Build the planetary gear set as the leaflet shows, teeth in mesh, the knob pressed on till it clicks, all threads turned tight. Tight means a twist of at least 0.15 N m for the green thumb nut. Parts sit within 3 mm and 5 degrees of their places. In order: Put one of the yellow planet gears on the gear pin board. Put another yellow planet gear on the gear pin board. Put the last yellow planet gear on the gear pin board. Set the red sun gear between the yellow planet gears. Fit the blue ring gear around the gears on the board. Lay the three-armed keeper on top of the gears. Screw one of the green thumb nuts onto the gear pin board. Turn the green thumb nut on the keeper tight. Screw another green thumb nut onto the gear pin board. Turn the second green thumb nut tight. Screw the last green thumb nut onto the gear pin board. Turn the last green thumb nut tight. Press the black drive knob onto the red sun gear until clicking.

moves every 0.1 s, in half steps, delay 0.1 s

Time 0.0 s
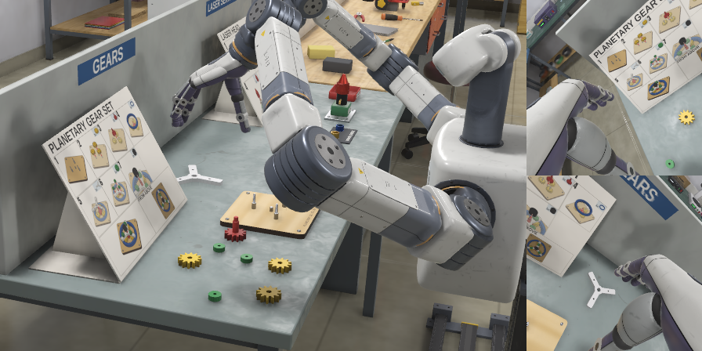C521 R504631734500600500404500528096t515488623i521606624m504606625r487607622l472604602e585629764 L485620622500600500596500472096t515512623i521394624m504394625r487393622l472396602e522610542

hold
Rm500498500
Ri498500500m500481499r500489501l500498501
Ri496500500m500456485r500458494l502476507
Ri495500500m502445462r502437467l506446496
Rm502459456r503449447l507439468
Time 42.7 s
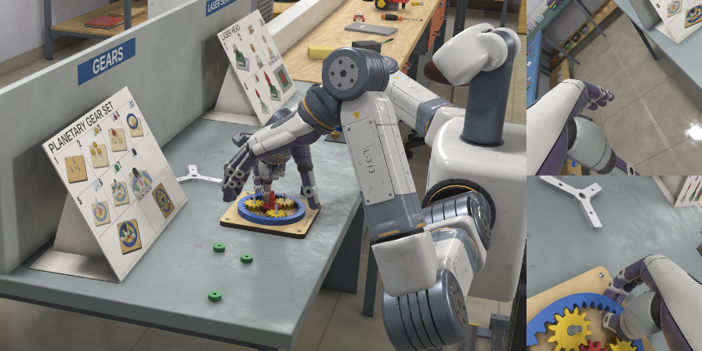C521 R511698728500600499475501597014t515532624i524561625m506561625r490542556l478542551e576635761 L510620542500600500596500472096t515512623i521394624m504394625r487393622l472396602e560641500

R497462501t500492500i500508500m500508500r500499504l500498504
R489460510502506501500t500494500i500505500m500505500l500499503
R473470523500516500500r500499507l501498506
R448484544500532500500l501499502
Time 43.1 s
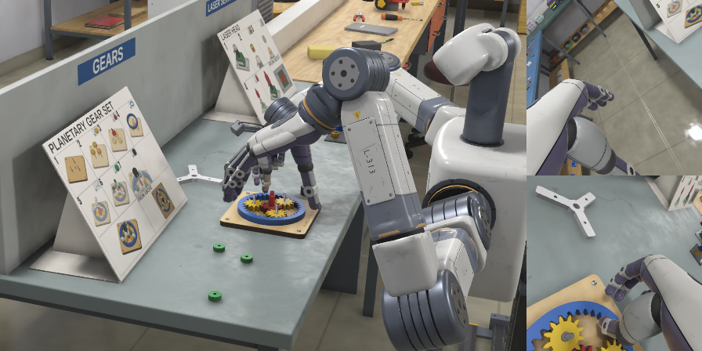C521 R510691730500600500478500598028t515525624i524568625m506568625r490541560l478541554e576632760 L510620541500600500596500472096t515512623i521394624m504394625r487393622l472396602e560641500

R424494566500544500500r500500504l500500502
R412500577500552500500r500500502l500500502
R409500578502554501500r500500502
R415500570502550501500
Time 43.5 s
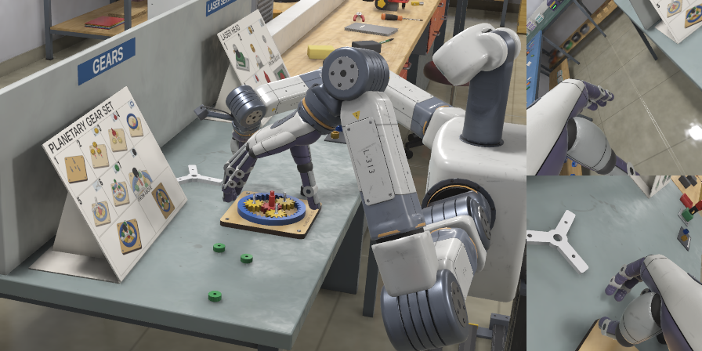C521 R497690741501600499506501600028t514525624i524568625m506568625r490540564l478540557e568633755 L510620542500600500596500472096t515512623i521394624m504394625r487393622l472396602e560641500

R424500566502544501500r500500501l501500501
R435500557502538501500l501500501
R446500547502532501500
R463500531502522501500l500499501
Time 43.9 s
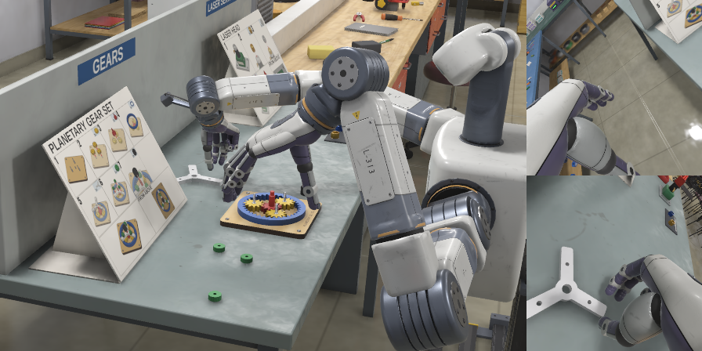C521 R479690756501600499540501592028t514525624i524568625m506568625r490540566l479540559e553636742 L510620542500600500596500472096t515512623i521394624m504394625r487393622l472396602e560641500

R482500514
R496500505
hold
hold
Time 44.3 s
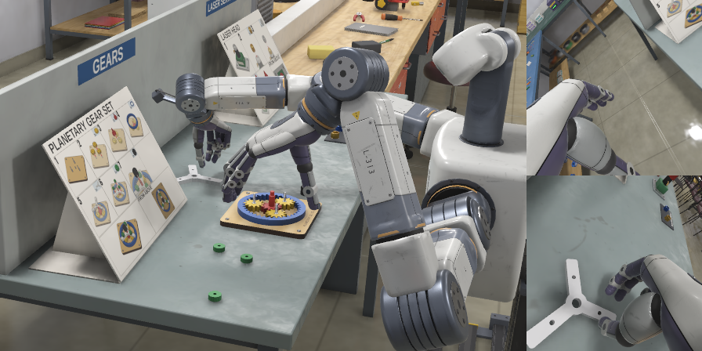C521 R476690759501600499546500589028t514525624i524568625m506568625r490540566l478539559e547639733 L510620542500600500596500472096t515512623i521394624m504394625r487393622l472396602e560641500

R497518501502490501500
R496534500501482503500
R496544500501484503500
R496544498502492501500
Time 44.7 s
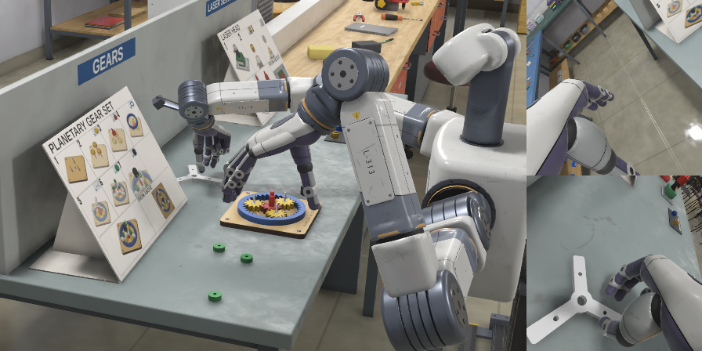C521 R475694759499600500539500592028t514525624i524568625m506568625r490540566l478539559e548639736 L510620541500600500596500472096t515512623i521394624m504394625r487393622l472396602e560641500

R499538497500496500500
R499524497
R500512500
hold
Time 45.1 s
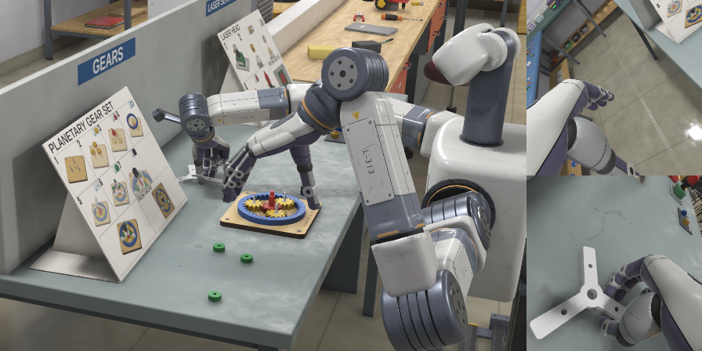C521 R475701759499600500537500593028t514525624i524568625m506568625r490540566l478539559e549643737 L510620542500600500596500472096t515512623i521394624m504394625r487393622l472396602e560641500

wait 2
Rt501504500i500496500m500496500
R501500503499500497500
Rt500504500m500496500
R501500503t500503500i500496500m500496500
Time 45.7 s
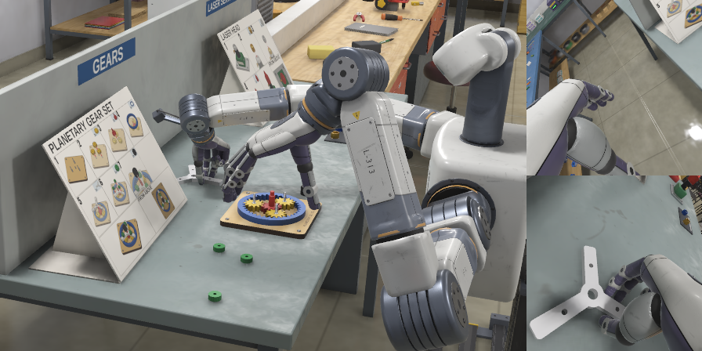C521 R475701759500600500537500593023t515527624i524565625m506565625r490540566l478539559e549643737 L510620542500600500596500472096t515512623i521394624m504394625r487393622l472396602e560641500

R502500501t500503500m500496500
Rt500503500i500496500m500496500
R502498501t500499500i499500500m501500500
R500494500t501509498i499496499m500497499r500500499l500501499
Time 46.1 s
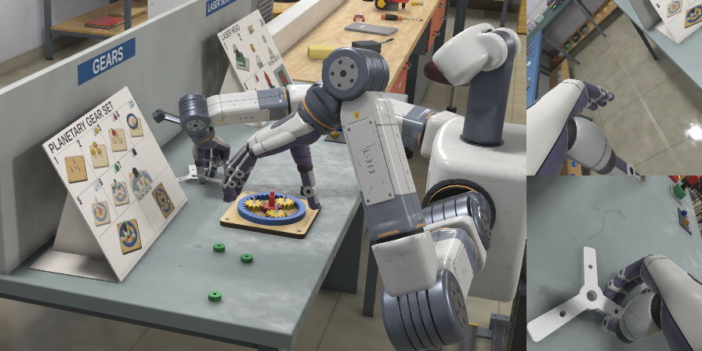C521 R475701759500600500537500593018t515529624i524562625m506562625r490540566l478539559e549643737 L510620542500600500596500472096t515512623i521394624m504394625r487393622l472396602e560641500

R500474500t502519494i498492497m500492496r500500497l501501498
R504452495500496500500t503525491i498489496m499489495l501501497
R519428483500486500500t502523491r500500497
R538418467500474500500t502523491i499488496m499488495r500500497l500500498
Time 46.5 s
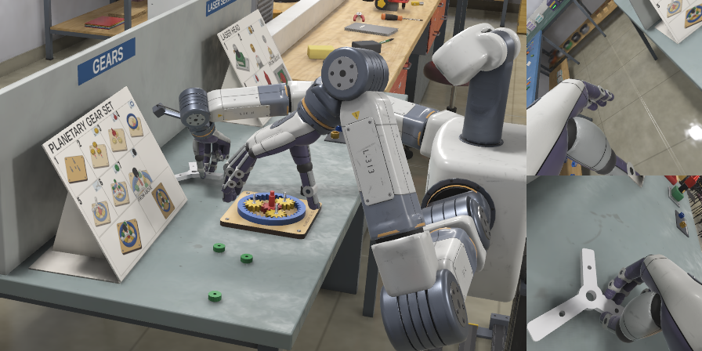C521 R476696759500600500536500593015t516532624i523562625m507561625r490540564l479540557e549640737 L510620542500600500596500472096t515512623i521394624m504394625r487393622l472396602e560641500

R555428451500462500500r500500497l500500498
R566448441500454500500r500500497l500500498e575450561
R574468434500450500500r500500497l500501498
R576482430498448499500
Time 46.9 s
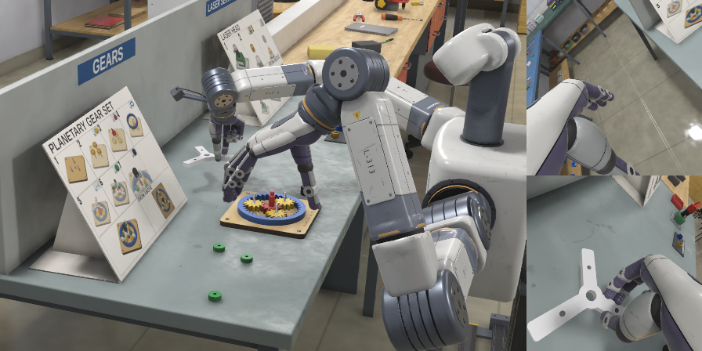C521 R486682750500600501512499599014t516532624i524562625m506561625r490540560l479540555e562629749 L510620542500600500596500472096t515512623i521394624m504394625r487393622l472396602e560641500

R577492428498444499500r500501497l500501498
R576498430499444497500
R577500428499444497500
R576502430498446499500r500501499l500501499
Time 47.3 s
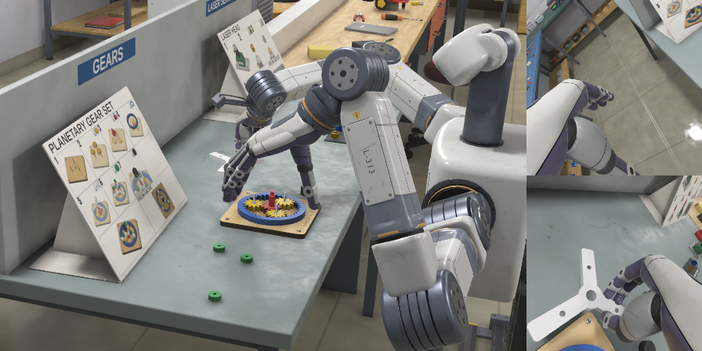C521 R501679735500600501473499596014t516532624i524562625m506561625r490541557l478541552e576626759 L510620542500600500596500472096t515512623i521394624m504394625r487393622l472396602e560641500

R573504431498448499500
R569508435498450499500
R553518450499460497500r499502499
R534524467499474497500
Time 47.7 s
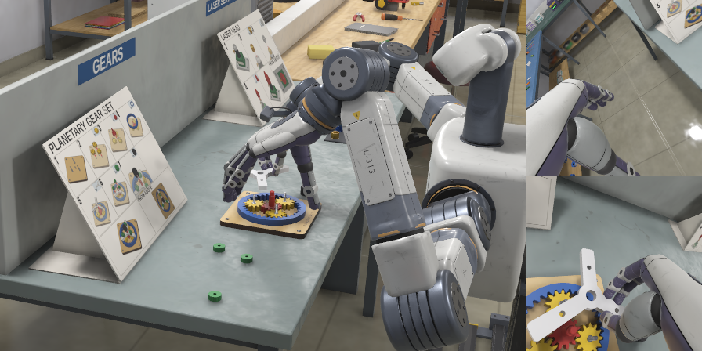C521 R517680721499600501440499580014t516532624i524562625m506561625r490542556l478542551e587627764 L510620542500600500596500472096t515512623i521394624m504394625r487393622l472396602e560641500

R514518485
R504508495
hold
hold
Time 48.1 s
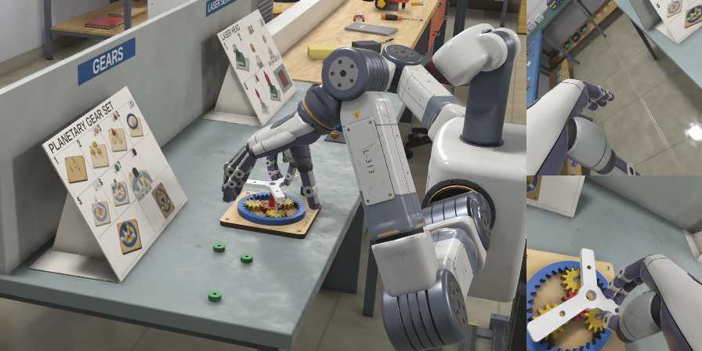C521 R521683717500600500431500573014t516532624i524562625m506561625r489543556l478542551e588629765 L510620542500600500596500472096t515512623i521394624m504394625r487393622l472396602e560641500

R500500500
R500504500499498502500
R502510501497496505500
R502514501497498507500
R501516503497500507500
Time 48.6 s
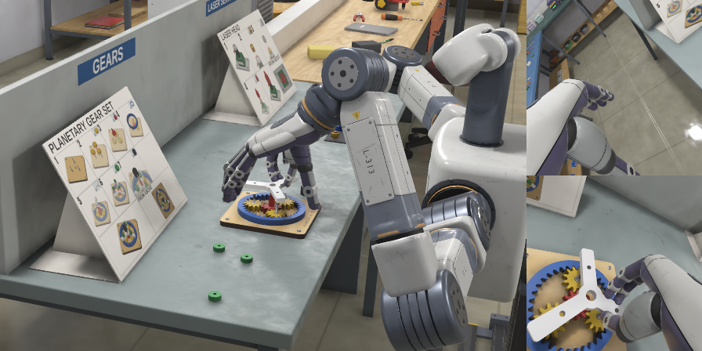C521 R521684717499600500430499572014t516532624i524562625m506561625r489543556l478542551e590630766 L510620542500600500596500472096t515512623i521394624m504394625r487393622l472396602e560641500

R502514501499500506500
R500510500
hold
hold
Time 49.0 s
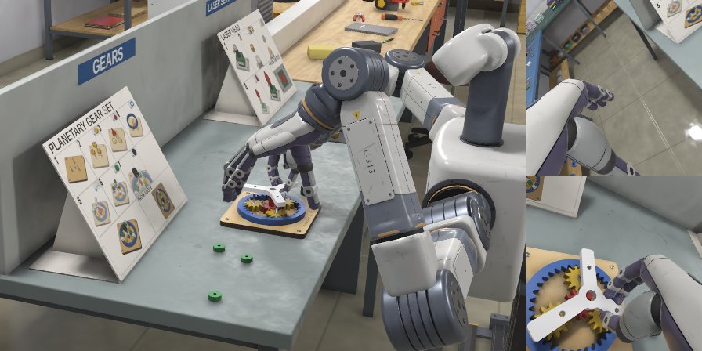C521 R521687717495600499430497572014t516532624i524562625m506561625r489543556l478542551e591632767 L510620542500600500596500472096t515512623i521394624m504394625r487393622l472396602e560641500

hold
R500502500t501522492
R502506501
R502512501
R500516500
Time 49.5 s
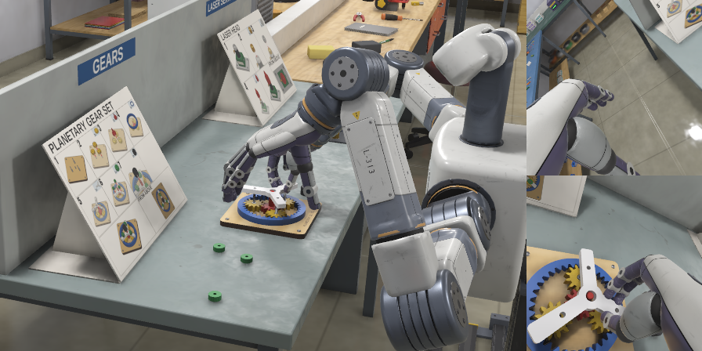C521 R521688717495600499430497572014t515532624i524561625m506561625r489543556l478542551e591632767 L510620542500600500596500472096t515512623i521394624m504394625r487393622l472396602e560641500

R500520500e496502498
R500524500e495502497
R500524500
R500522500
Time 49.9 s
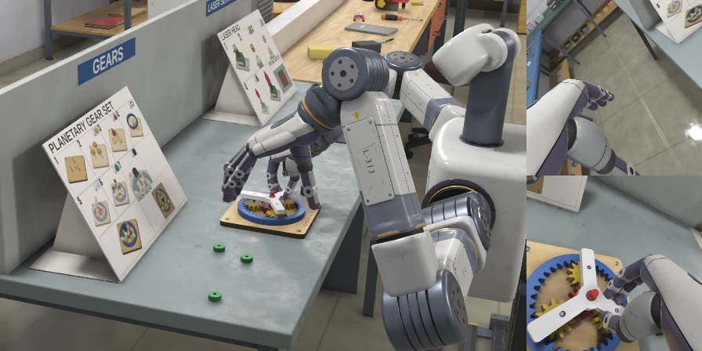C521 R521692717495600499430497572014t515532624i524561625m506561625r489543556l478542551e590633767 L510620542500600500596500472096t515512623i521394624m504394625r487393622l472396602e560641500

R502514501
hold
hold
hold
R500500500499500497500t501512496i499494498m500494497
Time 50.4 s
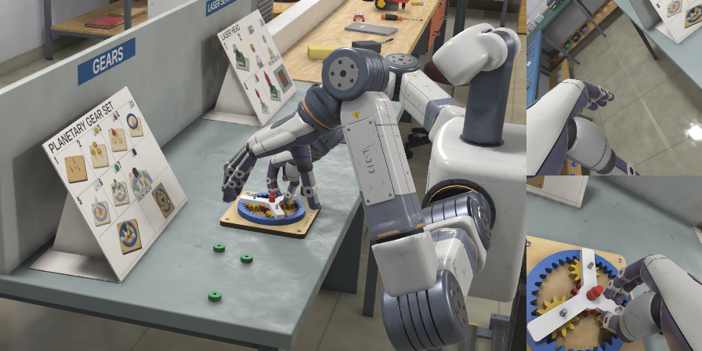C521 R521695717495600499430497572014t515532624i524561625m506561625r489543556l478542551e590634767 L510620542500600500596500472096t515512623i521394624m504394625r487393622l472396602e560641500

R500498500500500496500t499500500i500499500m500499500
R498498499503500495500t500498500i500502500m500502500
R498494499503500495500t500496500i500504500m500504500
R500476500t500494500i500507500m500508500r500499502l500499501
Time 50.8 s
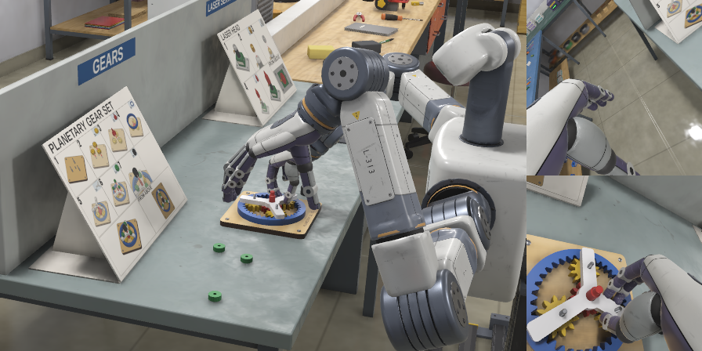C521 R521694717497600499430499572017t515530624i524563625m506562625r489543556l478542551e589634767 L510620542500600500596500472096t515512623i521394624m504394625r487393622l472396602e560641500

R499458497502498496500t500494500i500507500r501496504l501497503
R493444488502494496500t500496500i500504500m500504500r500499505l500499503
R481444471501490498500t500499500r500499503l501499505
R462454442500480500500r500501505l501499504
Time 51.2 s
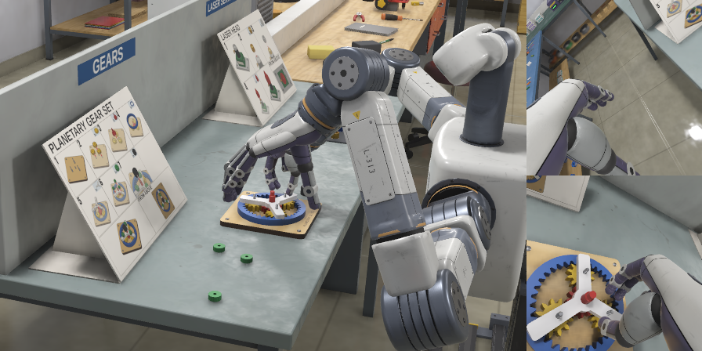C521 R521687716500600500429500570031t515524624i524570625m506570625r490540559l478540554e588630765 L510620542500600500596500472096t515512623i521394624m504394625r487393622l472396602e560641500

R447468417500468500500l501499504
R435484400500462500500e424474450
R434494393500460500500r500500502l500500502
R432498392500460500500
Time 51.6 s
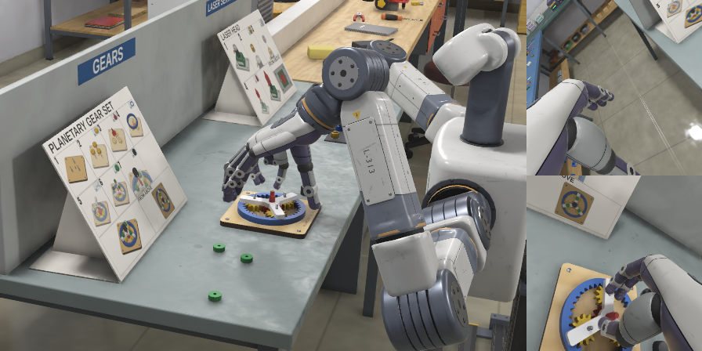C521 R511680701500600500417500555031t515524624i524570625m506570625r490541564l479539559e576625758 L510620542500600500596500472096t515512623i521394624m504394625r487393622l472396602e560641500

R434500393497460501500r500499501
R432504392497458501500r500499501
R434508397499460502500
R444520413499466502500
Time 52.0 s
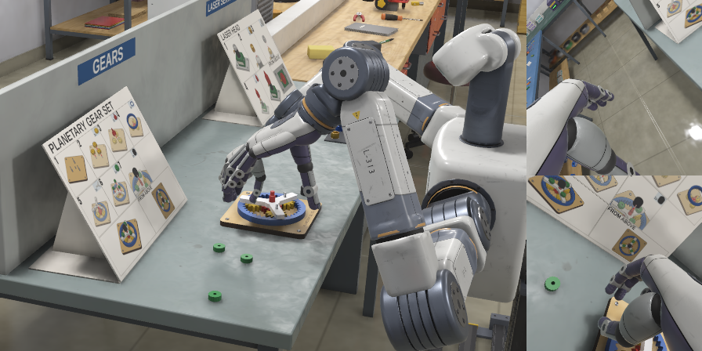C521 R497680678501600500404501529031t515524624i524570625m506570625r490540566l479539560e560624745 L510620542500600500596500472096t515512623i521394624m504394625r487393622l472396602e560641500

R460534436499476502500
R477544465499486502500
R490546489e488518492
R498532499
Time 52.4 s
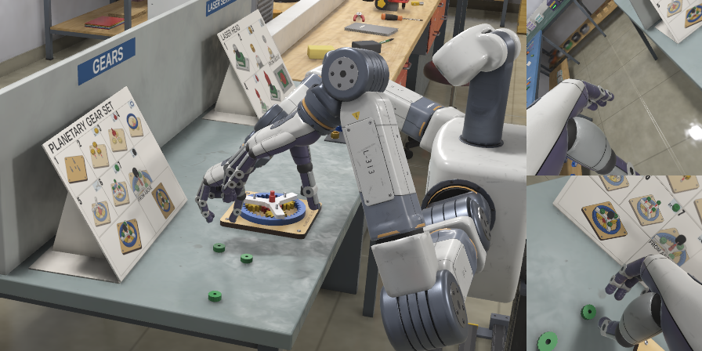C521 R488686664501600501401500510031t515524624i524570625m506570625r490540566l479539560e551628736 L510620541500600500596500472096t515512623i521394624m504394625r487393622l472396602e560641500

hold
hold
hold
hold
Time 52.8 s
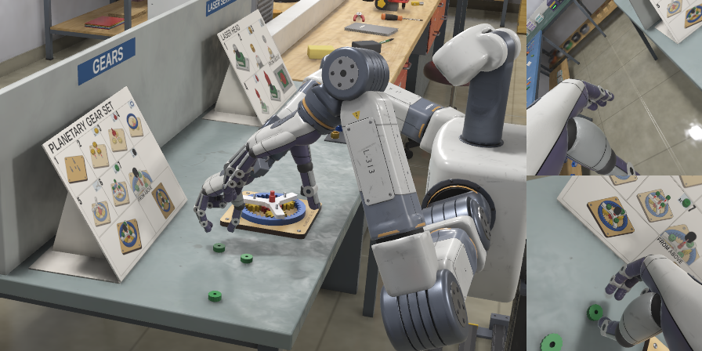C521 R488690664500600500401500510031t515524624i524570625m506570625r490540566l479539560e550629735 L510620542500600500596500472096t515512623i521394624m504394625r487393622l472396602e560641500

R501518503
R501538503
R502546501
R503542499
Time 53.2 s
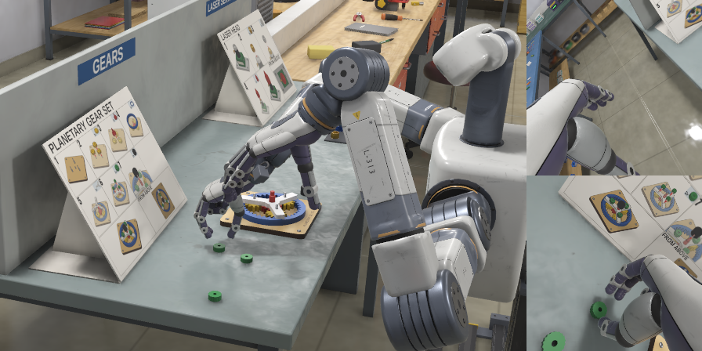C521 R488695664500600500401500510031t515524624i524570625m506570625r490540566l479539560e550631736 L510620542500600500596500472096t515512623i521394624m504394625r487393622l472396602e560641500

R503532499
R502524501
R500512500
hold
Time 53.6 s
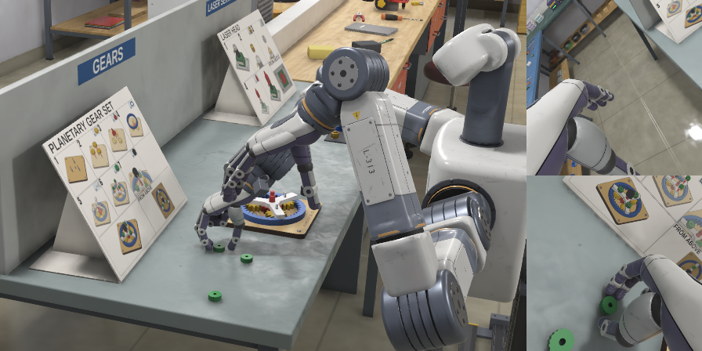C521 R489701664500600500401500510031t515524624i524570625m506570625r490540566l479539560e549635736 L510620542500600500596500472096t515512623i521394624m504394625r487393622l472396602e560641500

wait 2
R500500500500502500500t500504500i500495500m500495500
R498498499498504499500
R496498500498504499500i500495500m500495500
R496500500500504500500t500503500i500495500m500495500
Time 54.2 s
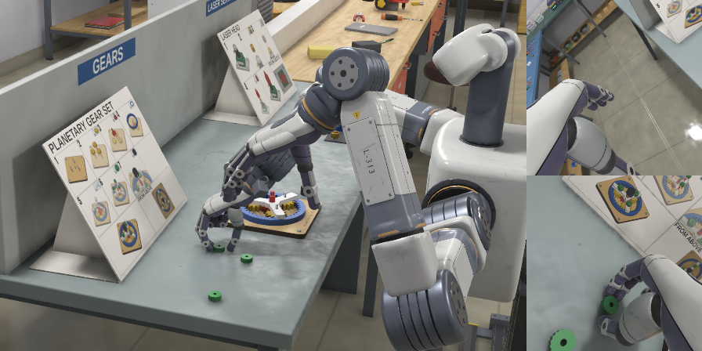C521 R488701664500600500401500511024t515527624i524566625m506566625r490540566l479539560e549635735 L510620542500600500596500472096t515512623i521394624m504394625r487393622l472396602e560641500

Rt500503500i500495500m500495500
Rt500498500i499495500m500495500
R500500500t500503499i499499499m500499499
R500494500t501511498i499497499m500497498r500500498l500500498
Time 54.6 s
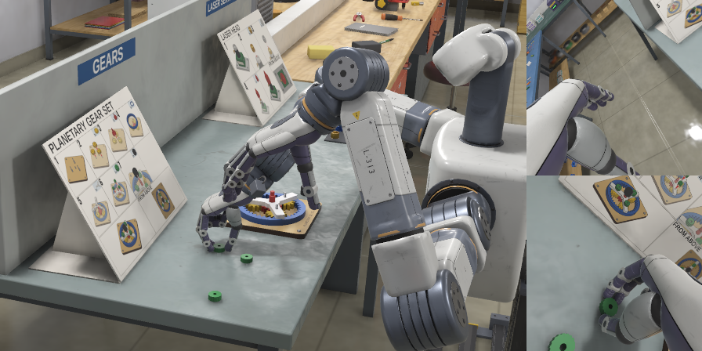C521 R488701664500600500401500513020t515527624i524562626m507562626r490540566l479539560e548635735 L510620542500600500596500472096t515512623i521394624m504394625r487393622l472396602e560641500

R499476502t502519495i499495498m499495497r500500497l501500497
R502454505i499493498m499493497
R515430520t501516495i499490497m499491497r500500497l501501497
R527416540500498500500r500500497
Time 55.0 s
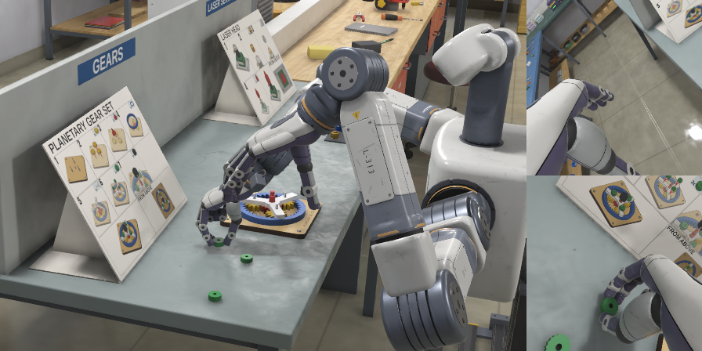C521 R488698664500600500401500513017t515530624i524563625m506562625r490540564l479539558e549633735 L510620542500600500596500472096t515512623i521394624m504394625r487393622l472396602e560641500

R540422564l500500498
R551442582500498500500r500500497l500500498
R558464592500496500500
R562478597r500501497l500501498
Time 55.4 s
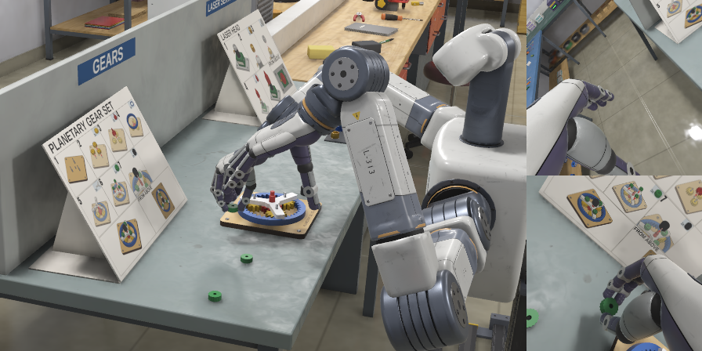C521 R496681676499600500401500512016t515530624i525562625m506562625r490540560l479540555e561626747 L510620541500600500596500472096t515512623i521394624m504394625r487393622l472396602e560641500

R562490597501498498500e601506571
R562498597501498498500
R562502597501496498500r499501499l500501498
R562504597
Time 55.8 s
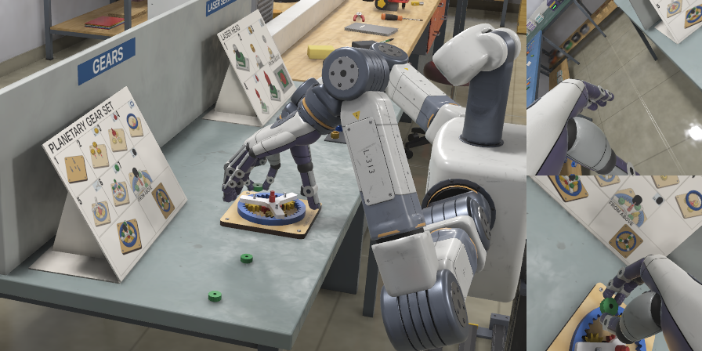C521 R509678696500600500400500510016t515530624i525562625m506562625r490541558l479541553e582628762 L510620542500600500596500472096t515512623i521394624m504394625r487393622l472396602e560641500

R558512588500498500500
R549524577498498499500r500501499
R534536554
R518540531501498498500
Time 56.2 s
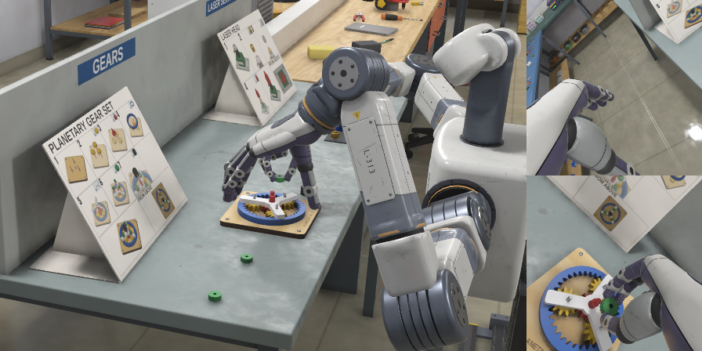C521 R519680713499600500400499508016t515530624i525562625m506562625r490542557l478541551e606636771 L510620542500600500596500472096t515512623i521394624m504394625r487393622l472396602e560641500

R507526512
R501510503
hold
hold
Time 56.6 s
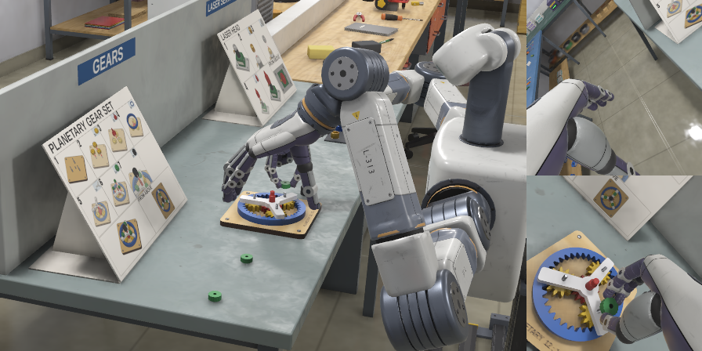C521 R523686719500600500400500507016t515530624i525562625m506562625r490542556l478542551e611640772 L510620542500600500596500472096t515512623i521394624m504394625r487393622l472396602e560641500

hold
R502510501
R502520501
R502524501
R500522500
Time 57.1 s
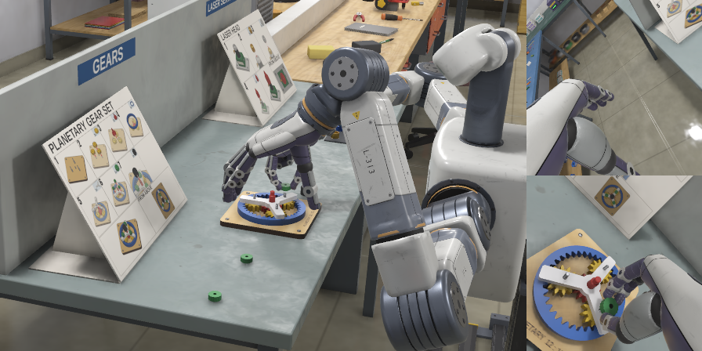C521 R523688719500600500400500507016t515530624i525562625m506562625r490542556l478542551e611640772 L510620542500600500596500472096t515512623i521394624m504394625r487393622l472396602e560641500

R500514500
hold
hold
R500502500500544500500
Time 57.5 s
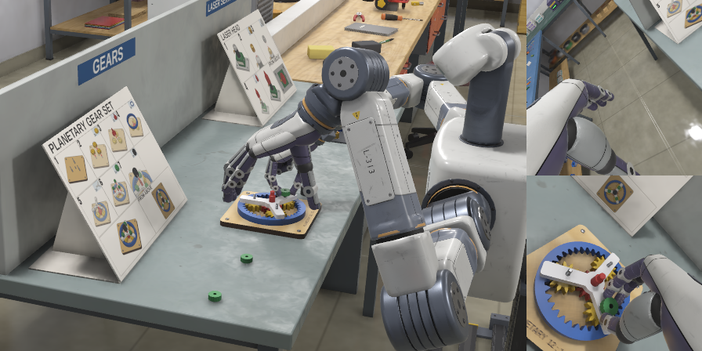C521 R523691719500600500400500507016t515530624i525562625m506561625r490542556l478542551e611641773 L510620541500600500596500472096t515512623i521394624m504394625r487393622l472396602e560641500

R500502500500588500500
R500500500500612500500
R500500500501618498500e373468459
R498502499501622498500e370456446
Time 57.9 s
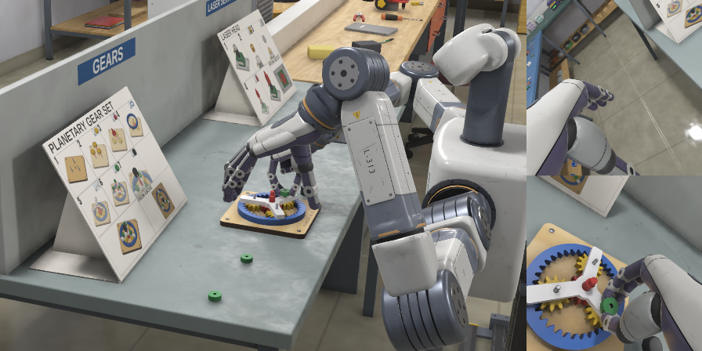C521 R523691719500600499415500553016t514530624i525562625m506561625r490542556l478542551e599639770 L510620542500600500596500472096t515512623i521394624m504394625r487393622l472396602e560641500

R499502497503622499500t503516495i497491497r500501499e382430432
R500502500503622499500e404404423
R500500500504622497500e423398416
R500500500501624498500e439426424
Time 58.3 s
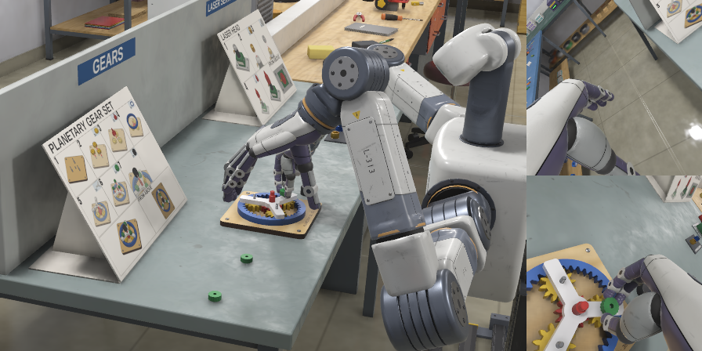C521 R523691719499600499485501599016t514530624i524561625m505561625r490543556l478542551e576625758 L510620542500600500596500472096t515512623i521394624m504394625r487393622l472396602e560641500

R500500500501624498500e454462444
R499500502500620500500
R499500502500620500500e479512488
R500500500500620500500
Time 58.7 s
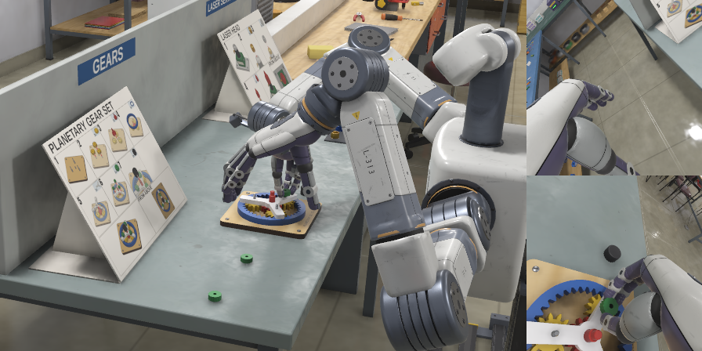C521 R523691719500600500567500574016t514530624i523562625m505561625r490543556l478542551e566616747 L510620541500600500596500472096t515512623i521394624m504394625r487393622l472396602e560641500

R500500500498620499500
R502502501498620499500
R502502501500618500500
R500500500500618500500
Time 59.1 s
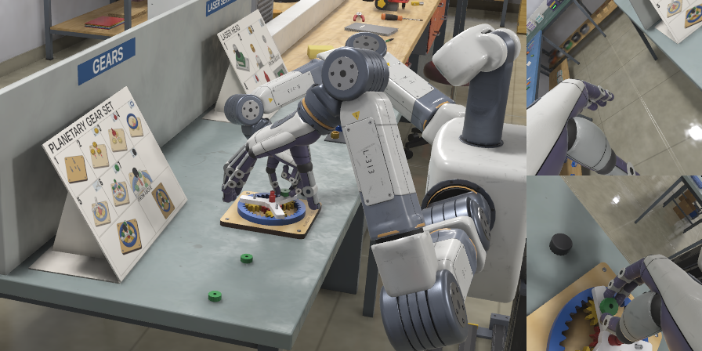C521 R523691719500600500600500497016t515530624i523562625m505561625r490543556l478542551e567620749 L510620542500600500596500472096t515512623i521394624m504394625r487393622l472396602e560641500

R500502500499620502500
R501502503499620502500e579524558
R501500503499620502500
R502502501500620500500e604530557
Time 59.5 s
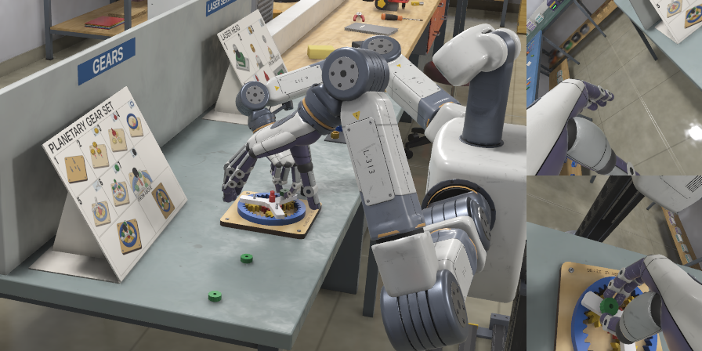C521 R523691719500600500563500423016t515530624i523562625m505561625r490543556l478542551e578624759 L510620542500600500596500472096t515512623i521394624m504394625r487393622l472396602e560641500

R500502500500618500500
R500500500499582502500
R500500500499536502500
hold
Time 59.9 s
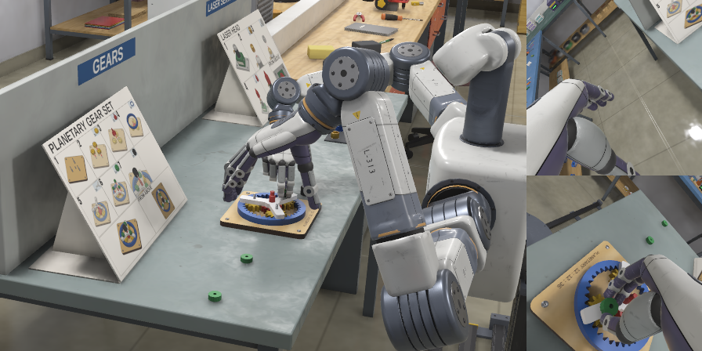C521 R523691719501600500496500400016t515530624i523562625m505561625r490543556l478542551e597628768 L510620542500600500596500472096t515512623i521394624m504394625r487393622l472396602e560641500

hold
hold
Rt502510498i499494499m500495498
R500498500500492500500t500502500i500499500m500499500
